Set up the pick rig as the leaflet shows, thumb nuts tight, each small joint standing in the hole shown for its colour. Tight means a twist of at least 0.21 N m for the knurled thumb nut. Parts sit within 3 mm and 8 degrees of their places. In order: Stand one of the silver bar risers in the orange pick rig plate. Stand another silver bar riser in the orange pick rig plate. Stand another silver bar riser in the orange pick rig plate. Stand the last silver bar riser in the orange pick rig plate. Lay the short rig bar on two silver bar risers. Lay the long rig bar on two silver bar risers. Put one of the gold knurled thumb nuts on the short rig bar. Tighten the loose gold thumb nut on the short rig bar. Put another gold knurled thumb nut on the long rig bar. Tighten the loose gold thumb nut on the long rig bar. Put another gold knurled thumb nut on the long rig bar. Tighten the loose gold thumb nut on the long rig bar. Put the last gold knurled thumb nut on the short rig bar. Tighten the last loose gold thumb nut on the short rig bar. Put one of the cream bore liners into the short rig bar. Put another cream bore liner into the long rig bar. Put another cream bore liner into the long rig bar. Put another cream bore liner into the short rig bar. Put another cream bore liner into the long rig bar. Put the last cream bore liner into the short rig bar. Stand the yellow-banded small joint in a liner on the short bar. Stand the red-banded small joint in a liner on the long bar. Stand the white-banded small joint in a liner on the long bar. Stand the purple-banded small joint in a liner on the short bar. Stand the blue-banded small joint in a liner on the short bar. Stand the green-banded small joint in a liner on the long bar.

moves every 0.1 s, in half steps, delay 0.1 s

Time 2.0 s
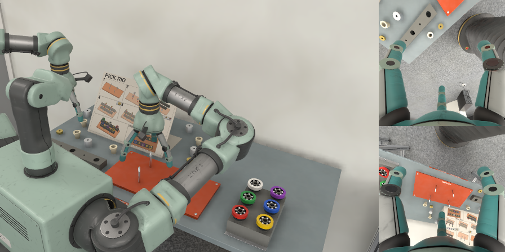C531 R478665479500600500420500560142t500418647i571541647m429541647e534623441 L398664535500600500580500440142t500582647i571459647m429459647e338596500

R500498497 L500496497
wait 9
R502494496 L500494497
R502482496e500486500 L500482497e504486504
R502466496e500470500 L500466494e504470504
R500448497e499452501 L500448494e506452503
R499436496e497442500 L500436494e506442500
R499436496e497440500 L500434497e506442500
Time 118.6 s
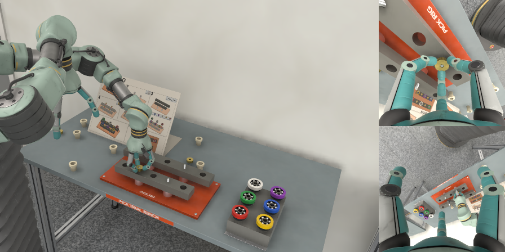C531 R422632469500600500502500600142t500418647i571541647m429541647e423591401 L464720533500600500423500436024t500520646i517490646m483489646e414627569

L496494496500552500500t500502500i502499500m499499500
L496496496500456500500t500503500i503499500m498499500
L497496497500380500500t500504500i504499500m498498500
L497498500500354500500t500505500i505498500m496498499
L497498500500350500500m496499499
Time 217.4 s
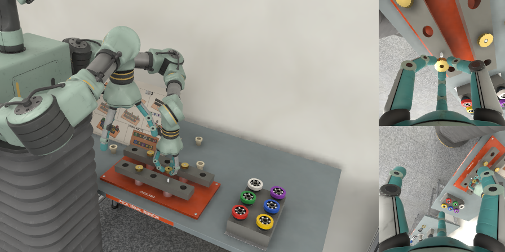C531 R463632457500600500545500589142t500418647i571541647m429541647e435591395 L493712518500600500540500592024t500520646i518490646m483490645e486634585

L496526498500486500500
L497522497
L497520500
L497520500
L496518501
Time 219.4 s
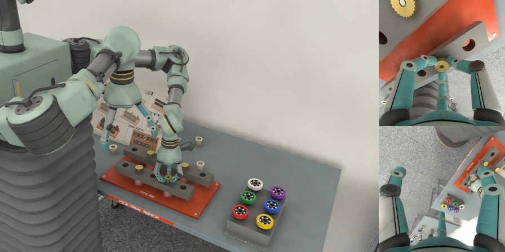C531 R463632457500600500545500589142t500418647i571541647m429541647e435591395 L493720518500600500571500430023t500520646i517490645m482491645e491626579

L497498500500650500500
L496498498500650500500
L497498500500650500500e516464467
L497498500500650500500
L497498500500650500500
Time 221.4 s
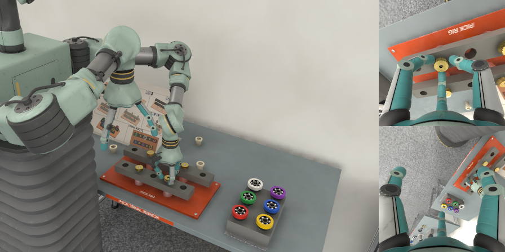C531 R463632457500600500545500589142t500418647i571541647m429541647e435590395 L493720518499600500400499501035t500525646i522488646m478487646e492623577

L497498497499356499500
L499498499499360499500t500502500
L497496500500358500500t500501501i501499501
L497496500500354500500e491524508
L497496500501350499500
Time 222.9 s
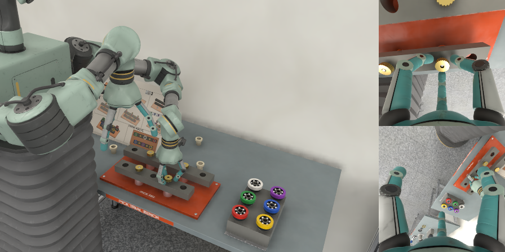C531 R463632457500600500545500589142t500418647i571541647m429541647e435590395 L493720518500600500598500517039t500527647i524486647m476487646e483644585

L499498499500350500500t500495500i495503500m504502500
L497498500500350500500t500497501
L497498500501380499500t500498501i498501501m502501501
L497498500501468499500t500496500i496502500m503502500
L497496497501564499500t500495500m504502500
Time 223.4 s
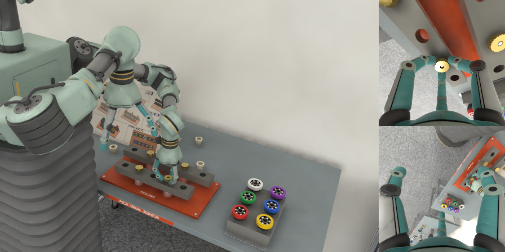C531 R463632457500600500545500589142t500418647i571541647m429541647e435590395 L493720518500600500545500589029t500523647i519489647m480488646e480650586

L499496499500628500500t500499499i499501499m501501499
L499496499500648500500t500495498i493505497m507503497
L497498500500650500500t500490495i487508493m513506494
L497496500500650500500t500486493i483511490m517509491
L496496498500650500500t500487494e520464490
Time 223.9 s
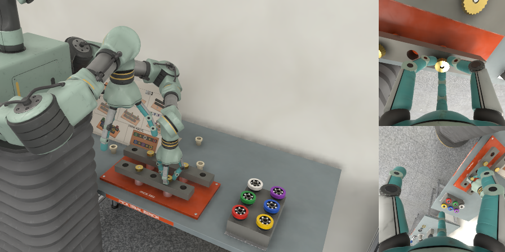C531 R463632457500600500545500589142t500418647i571541647m429541647e435590395 L493721518500600500600500508024t500520646i517490646m482490646e483644585

L496496498500650500500i484510491
L496496498500652500500
L496494498499652501500
L496494498500650500500
L496494498500650500500
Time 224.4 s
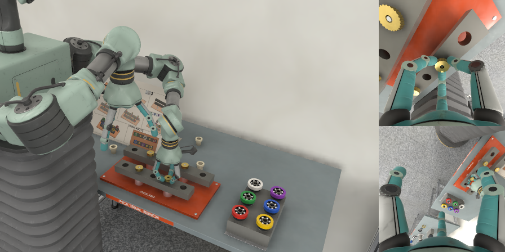C531 R463632457500600500545500589142t500418647i571541647m429541647e435590395 L493721518500600500550500413024t500520646i517491646m482490645e486637584

L496496498500650500500
L496494498500650500500
L496494498500650500500e518464481
L496494498500650500500
L496494498500652500500
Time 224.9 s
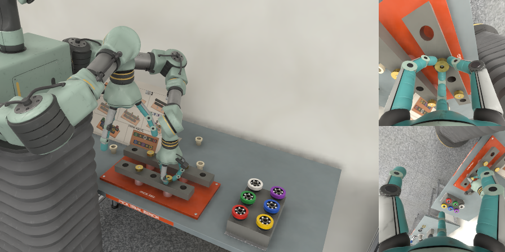C531 R463632457500600500545500589142t500418647i571541647m429541647e435591395 L493721518500600500444500417024t500520646i517490646m483490645e490630581

L496494498500650500500
L494494500500650500500
L496494501500650500500
L497494500500652500500
L497494500500650500500t500492496i489507494m510506495e516462470
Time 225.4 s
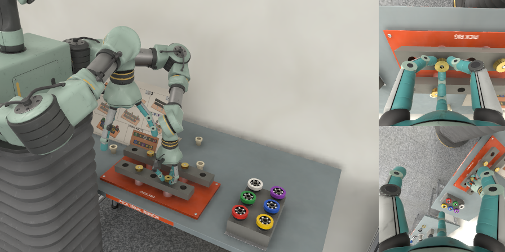C531 R463632457500600500545500589142t500418647i571541647m429541647e435590395 L493721518500600499401500515024t500520646i517490646m483490645e492623577

L497494500501650499500t500498499i497502499m502501499
L497494500501620499500t500501500i501499500m499499500
L497496500501532499500t500502500i502499500m498499500e502502496
L497496500500436500500t500503500i503499500m498498500
L497496500500372500500t500504500i505498500m496498500
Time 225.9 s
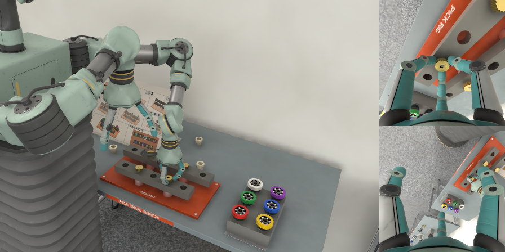C531 R463632457500600500545500589142t500418647i571541647m429541647e435590395 L493720518500600500425500566029t500523646i519489646m480488646e494619575

L497498500500352500500t500505500m496498500
L497498500500350500500i504498500
L497498500500350500500
L497496500500350500500
L497496500500364500500
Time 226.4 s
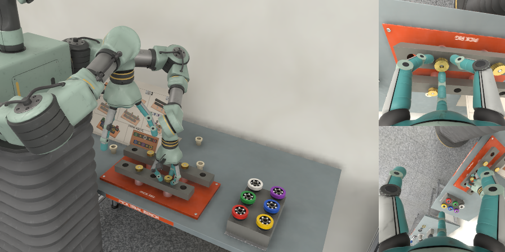C531 R463632457500600500545500589142t500418647i571541647m429541647e435590395 L493720518500600500408500462039t500528646i524486647m476487646e491628580

L497498500500410500500
L497498500500456500500
Lm500500501
hold
hold
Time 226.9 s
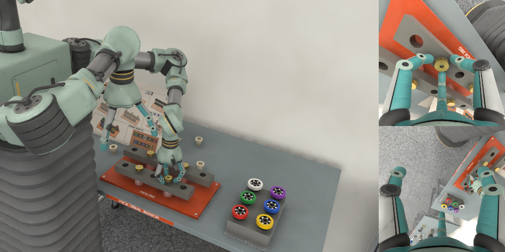C531 R463632457500600500545500589142t500418647i571541647m429541647e435590395 L493720518499600500431499428039t500528646i524486647m476486646e489630581

L496496498501452499500
L496496498501402499500
L497496500500360500500
L497498500499352499500
L497498500499350499500
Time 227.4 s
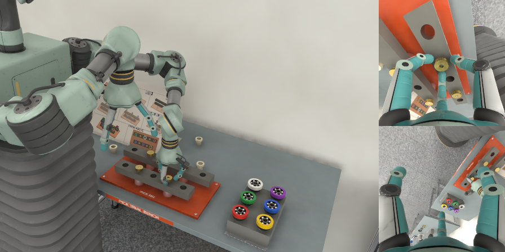C531 R463632457500600500545500589142t500418647i571541647m429541647e435590395 L493720518500600500479500402039t500528646i524486647m476486647e488633582

L496498498500350500500
L497496500500350500500
L497496500500350500500e490524504
L497496500501350499500
L497498500500350500500
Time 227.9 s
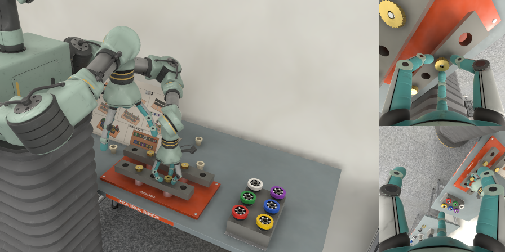C531 R463632457500600500545500589142t500418647i571541647m429541647e435591395 L493720518500600500585500448039t500528646i524486647m476486647e484641585

L497498497500350500500
L497498500500350500500t500498501i498501500m502501500
L499496499500350500500t500497499i495503498m506503498
L497496500500350500500t500498500i497501500m504502500
L496496498500350500500t500495500i496502500m505502500
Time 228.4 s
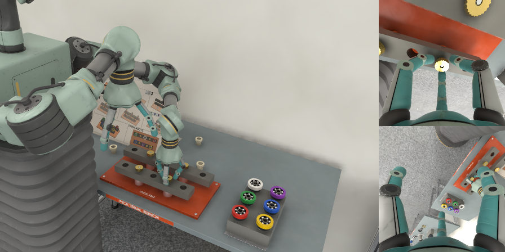C531 R463632457500600500545500589142t500418647i571541647m429541647e435590395 L493720518500600500584500555032t500525646i521488646m480488646e480648586

L496498498500366500500t500497501m503502501
L497498500500448500500t500496500i497502500m504503500
L497498500500546500500t500495500i496502500m501501500
L497496500501620499500t500497499i498501499m504503498
L497496500501646499500t500493497i492505496m511506495
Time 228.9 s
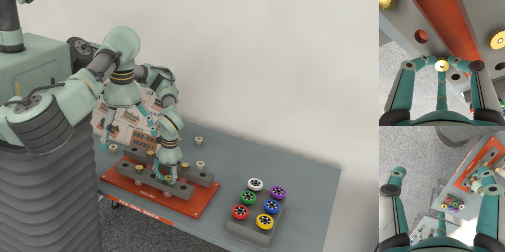C531 R463632457500600500545500589142t500418647i571541647m429541647e435590395 L493720518500600500570500571026t500521647i518489647m481490647e479650586

L499496499500650500500t500489494i487509492m518509490
L497496500500650500500t500487494i485509492m519509490
L497496500500650500500t500487494i485509492m519509490
L496496498500650500500e522462491
L496496498500652500500
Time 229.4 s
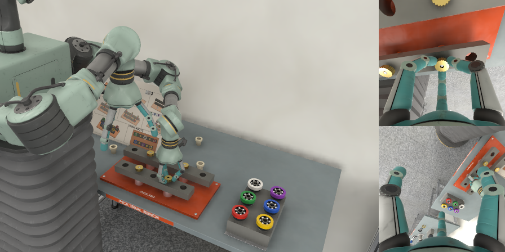C531 R463632457500600500545500589142t500418647i571541647m429541647e435590395 L493720518500600500595500468023t500520646i517490645m483491646e483643585

L497494500500652500500
L497494500500650500500
L497494500500650500500
L496496498500650500500
L496494498500650500500
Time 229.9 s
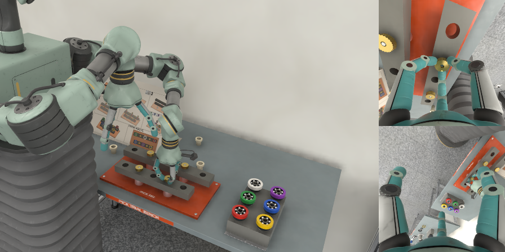C531 R463632457500600500545500589142t500418647i571541647m429541647e435590395 L493720518500600500512500401023t500520646i517490645m483490646e487636583

L496494498500650500500
L496494498500650500500
L496494498500652500500e516466482
L496494498500652500500
L497494500500650500500
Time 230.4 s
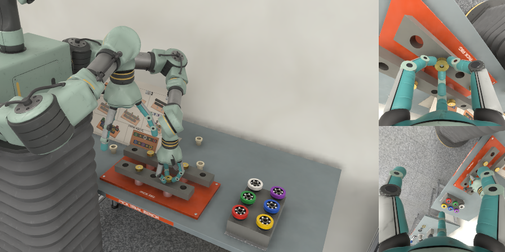C531 R463632457500600500545500589142t500418647i571541647m429541647e435590395 L493720518500600500422500437023t500520646i517490646m483490646e489631581

L497494500500650500500
L497494500500650500500e517460474
L496494498500650500500t500491496i488507494m514506493
L496494498500650500500t500497499i496503498m505502498
L496494498500634500500t500501500i501500500m499500500
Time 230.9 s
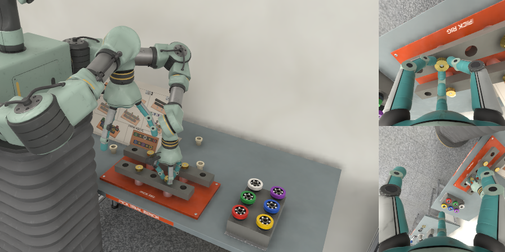C531 R463632457500600500545500589142t500418647i571541647m429541647e435590395 L493720518500600500410500543024t500520646i517490646m483490646e493623577

L497494500500552500500t500502500i502499500m499499500
L497496500500454500500t500503500i503499500m498498500
L497496500500380500500t500504500i504498500m498498500
L497498500500354500500t500505500i504498500m495497499
L497498500500350500500i504498500
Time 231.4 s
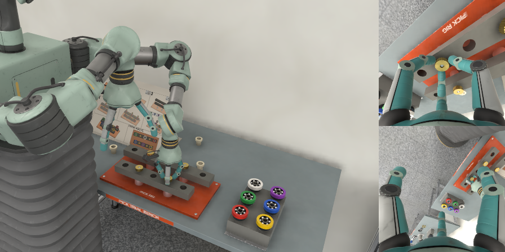C531 R463632457500600500545500589142t500418647i571541647m429541647e435590395 L493720518500600500405500532033t500525646i521487646m479487647e492623577

L497498500500350500500i503499501m497499500
L497498500500350500500t500501500
L497496500500350500500
L497498500500350500500
L497496500500348500500
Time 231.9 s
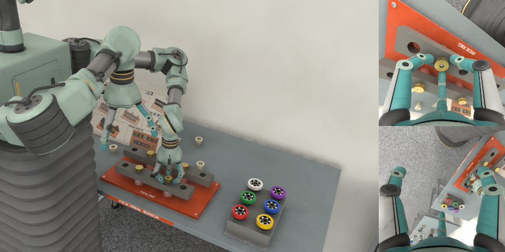C531 R463632457500600500545500589142t500418647i571541647m429541647e435590395 L493720518500600500430500429039t500527646i524486647m476486647e489631581

L497498500500348500500e490528507
L497496500500350500500
L497498500500350500500
L497496500500350500500
L496498498501350499500
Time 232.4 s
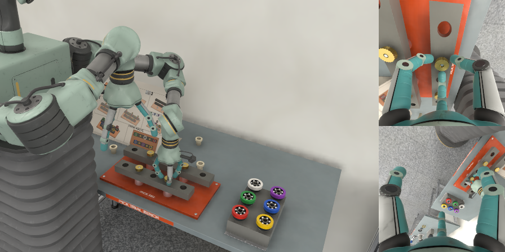C531 R463632457500600500545500589142t500418647i571541647m429541647e435591395 L493720518500600499535500406039t500528646i524486647m476486647e486637584

L496496498501350499500
L496498498500350500500
L497498500500350500500
L497498500500350500500
L499498499500350500500t500498500i498501500m502501500
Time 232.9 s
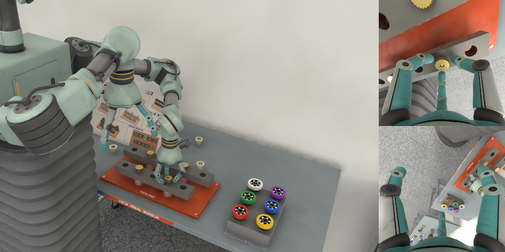C531 R463632457500600500545500589142t500418647i571541647m429541647e435590395 L493720518500600500600500491039t500528646i524486647m476486647e482644586

L497496497500350500500t500497499i494503498m505503498e487530498
L499496499500350500500t500498500i497502500m503502500
L497496500500350500500t500496500i496502500m504502500
L497498500501366499500t500497501i497501501
L497498500501450499500t500496500i496502500m504502500
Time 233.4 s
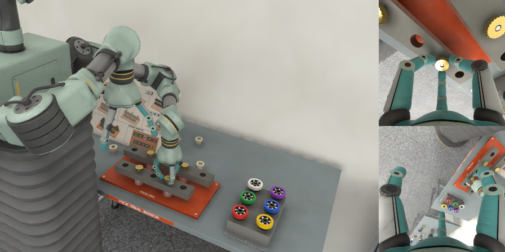C531 R463632457500600500545500589142t500418647i571541647m429541647e435590395 L493720518500600500553500585030t500523646i520489647m480489647e479651586

L497498500500546500500t500496500i496502500m504502500
L497496500500620500500t500498499i497502499m502502499
L497498500500646500500t500494498i492505496m508504496
L497496500500650500500t500490495i487509492m514507492
L497496500500650500500t500487494i483511490m518508490
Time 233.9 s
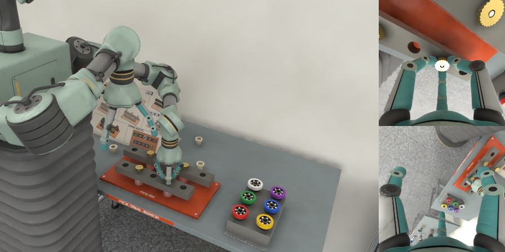C531 R463632457500600500545500589142t500418647i571541647m429541647e435590395 L493720518500600500594500534024t500521646i517490646m482491646e481647586

L499496499500650500500i484511491
L497496497500650500500
L496494498500652500500m517507492e520464490
L496494498500652500500
L496494498500652500500
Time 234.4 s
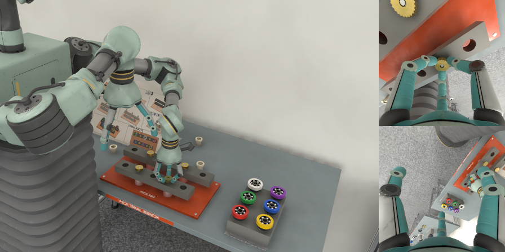C531 R463632457500600500545500589142t500418647i571541647m429541647e435590395 L493720518500600500571500430023t500520646i517490646m483490646e485640584

L496494498500650500500
L496494498500650500500
L496494498500650500500
L496494498500650500500
L496494498500642500500e516466485
